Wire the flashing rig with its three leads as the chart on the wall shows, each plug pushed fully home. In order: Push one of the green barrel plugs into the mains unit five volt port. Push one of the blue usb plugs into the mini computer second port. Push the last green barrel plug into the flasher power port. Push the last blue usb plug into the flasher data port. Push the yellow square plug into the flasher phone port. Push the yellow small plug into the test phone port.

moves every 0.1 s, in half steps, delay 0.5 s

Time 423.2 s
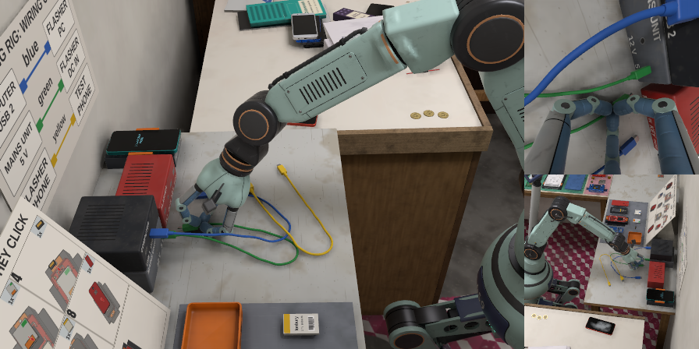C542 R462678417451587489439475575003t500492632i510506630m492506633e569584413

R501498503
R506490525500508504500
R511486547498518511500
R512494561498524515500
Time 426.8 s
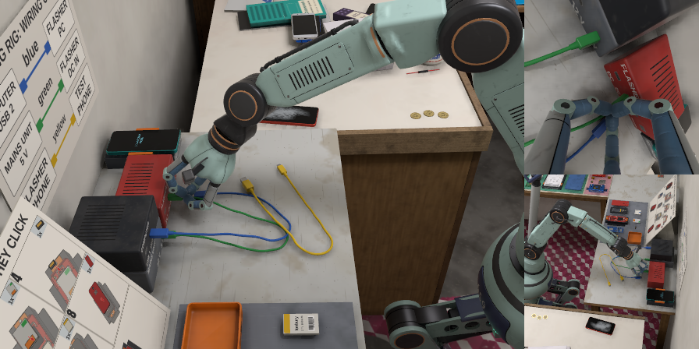C542 R454675431444583497454472584001t500492632i506504629m492506633e565587416

R496502500t500513490i489493490m517489484
R496500500t500502497i498498498m506494494
Rt500495500i504502503m498499499
Rt500494501i505502504m496500500
Rt500495501
Rt500498501i505502504m497501501
Ri505503503m499500500
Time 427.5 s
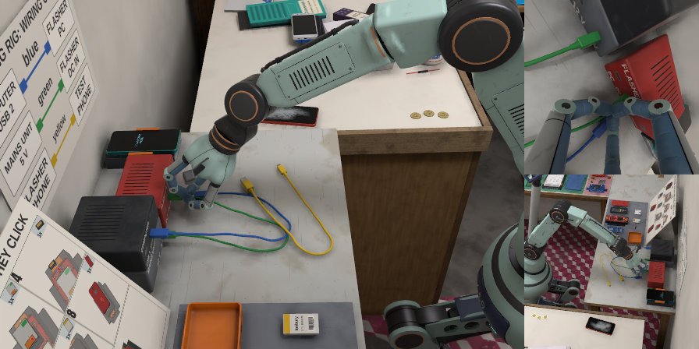C542 R454675431444583497454472584000t500493632i506504629m492506633e565586416

R500500500i505503504
R506488501i506503504m501500500
R518474501
R531464500
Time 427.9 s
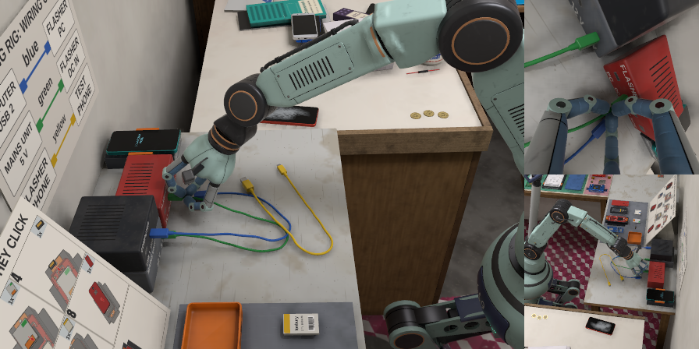C542 R454675431444582497454472584007t500487633i508505630m489506632e565586416

R541462502t500497500i502501499m497502500
R551472520500500496500
R554488538i500500499
R541518544499500495500
R524542538500502493500
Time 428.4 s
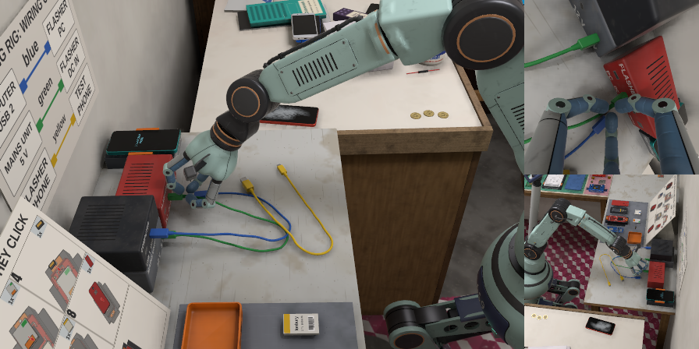C542 R456672431443582497454472584011t500487633i513507634m489506633e568585416

R510548525
R504540509501500498500
R502522504
hold
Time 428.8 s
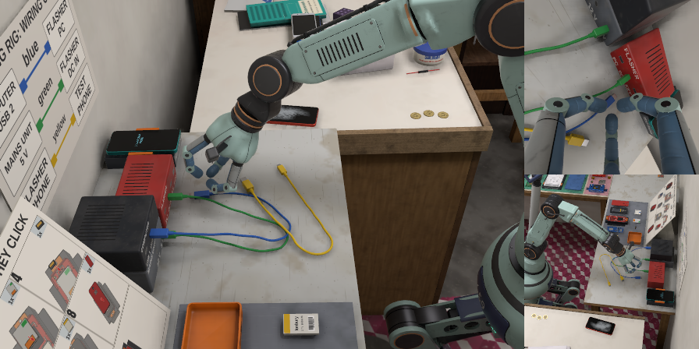C542 R466666435445583497453472584016t500484633i514508633m486508633e577580415

hold
hold
hold
R485516493
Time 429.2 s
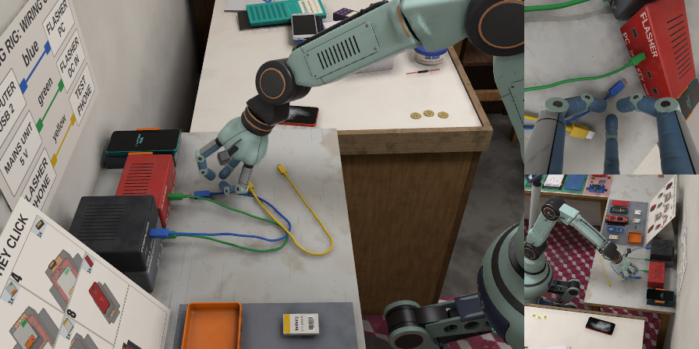C542 R470675440447585497453474584017t500484633i514508633m486508633e574581417

R474532489500498500500
R475532492
R483522497
R494512499
Rt500505500i495497499m503497500
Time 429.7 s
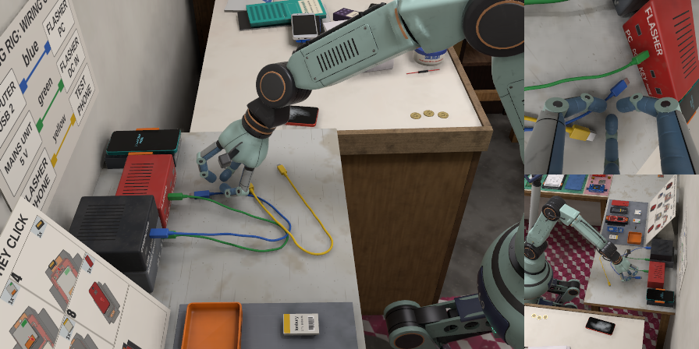C542 R470676441447585497453474584017t500484633i514508633m486508633e574581417

hold
Ri495497500m503497501
Rt500504501i496498500m503497501
Rt500504501i498499500m503497501
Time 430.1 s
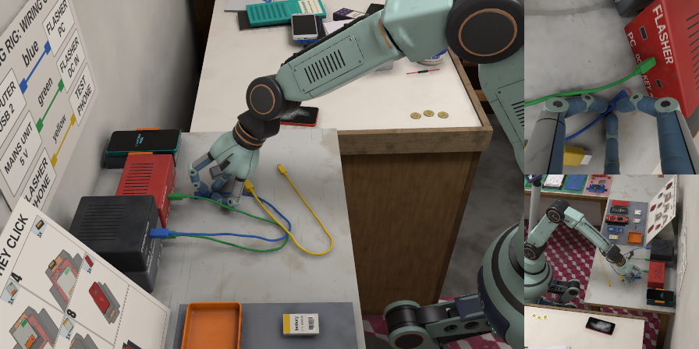C542 R465681439447585497452474584016t500485632i514508633m487508632e568584418

Rt500504500i500501500m504496500
R496510500t500499500m504496500
Rt500504497i494497497m505496496
R497506501t500505497i493496496m505495495
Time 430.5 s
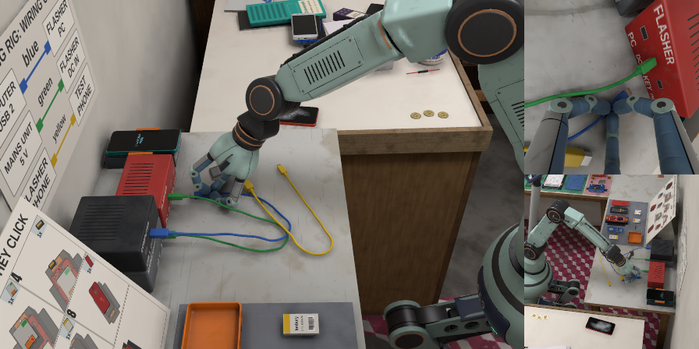C542 R465681439447585497452474584007t500489632i510505632m490507632e568584418

R498488499t500506496i492495495m506495494
R498468499t500506496m506494494
R498456499i494497496m507494493
R500460500t500507496i494496496m508493493
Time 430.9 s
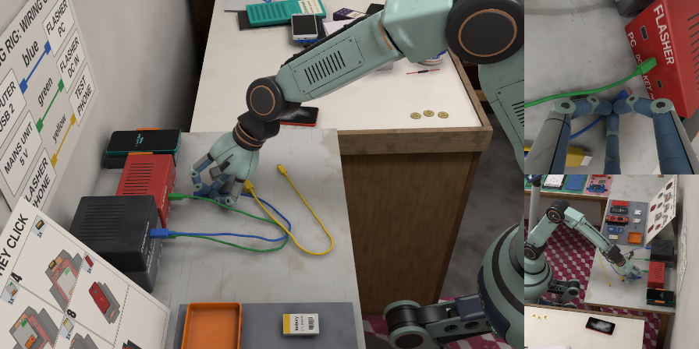C542 R465681439447585497452473584004t500491633i510506633m493506634e568584418

R499476502t500508495i493496495m509493492
hold
hold
hold
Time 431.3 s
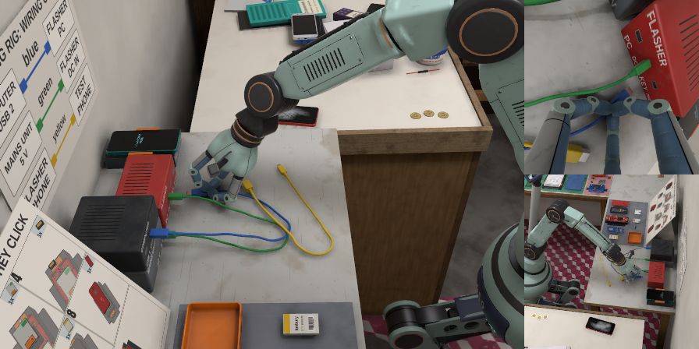C542 R465678439447585497452474584001t500492633i506504631m493506633e569584417

hold
hold
R501488479498504503500
R503478457497510505500
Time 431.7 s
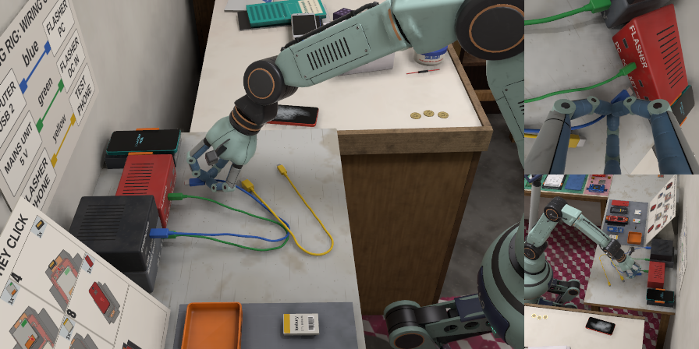C542 R465673439447585497452474584000t500492633i506504631m493507633e572582417

R502480438498516508500
R499494432497518510500
R491508441495514509500
R486520458497510505500
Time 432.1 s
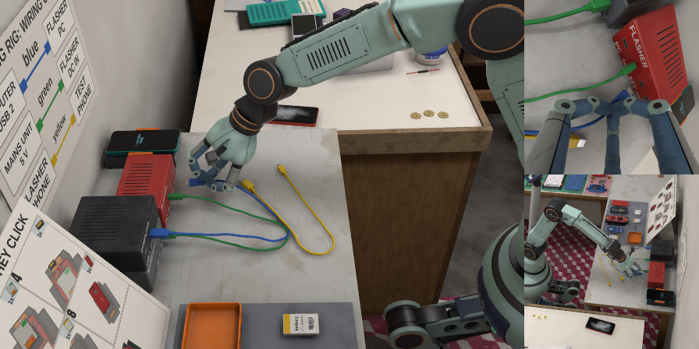C542 R465673439447585497452474584000t500492633i506504631m493507633e571582417

R479526480498506503500
R480526495
R488516500
hold
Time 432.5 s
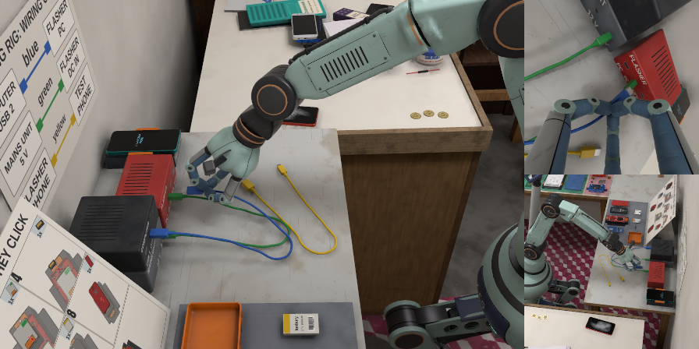C542 R465670427442582501463473589000t500492633i506504631m493506633e577580413

hold
hold
hold
hold
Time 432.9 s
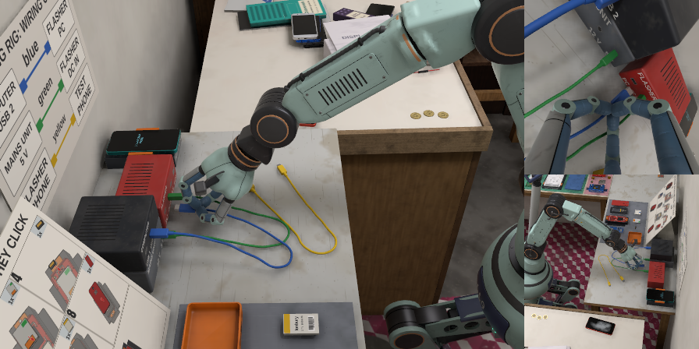C542 R461674422440580502468474591000t500492633i506504631m493506633e573582412

hold
R493500500500498496500
R487498502500496493500
R487498502501496491500
R488500500500496493500
R488500500
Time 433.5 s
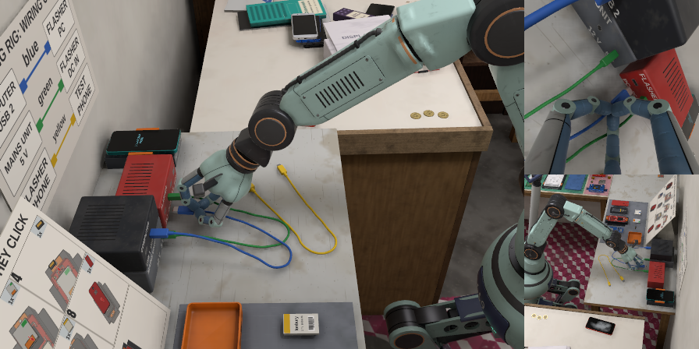C542 R461675422440580502468474591000t500492633i506504631m493506633e572582412

R490500501
R493500500
R493500500
R491500499
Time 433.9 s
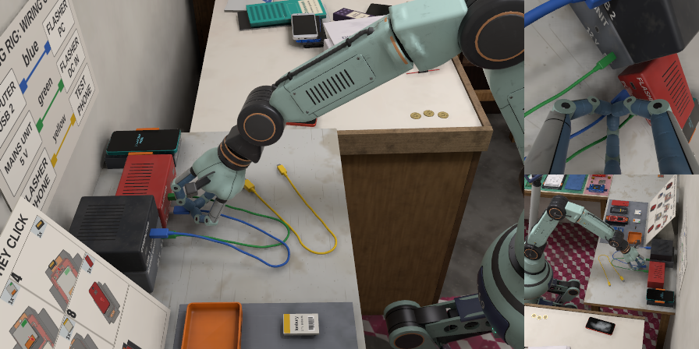C542 R458675422444583501465475590000t500492633i506504631m493506633e570583412

R488500500501500503500t500508494i492495494m510492491
R486500501501500505500t500509493i491494493m511491489
R483500501501500505500t500510492i490494492m513491488
R483500501500500507500t500511492i489494492
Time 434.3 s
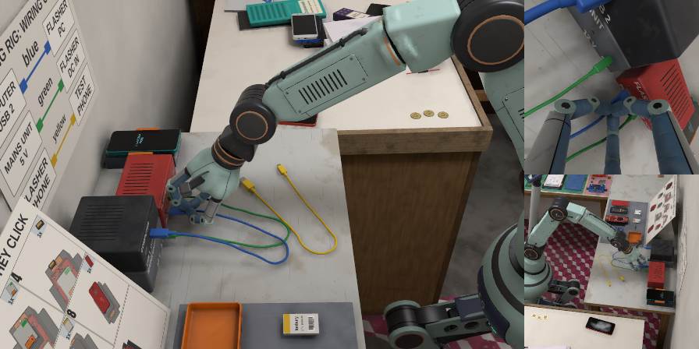C542 R457675422445584500464476590000t500492633i506504631m493506633e568584413

R483500501
R486498501500500504500m514491488
R486500501
hold
